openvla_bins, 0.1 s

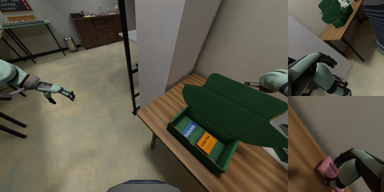R 679 19 576, 15 80 58, 80 -44 40, 37, tips 13 12 104, 18 61 105, 4 62 105. L -403 23 480, 0 68 73, -95 22 -21, 69, tips 13 2 104, 17 -80 105, 3 -80 105. Base. Head 0 34. Camera 1279, 0 -68 -74

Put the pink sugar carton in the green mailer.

122 121 116 128 128 129 70 129 129 128 128 128 128 128 128 128 128 128 128 128 128 128 219 128 128 128 128 128 128 128 128 128 128 128 128 128 128
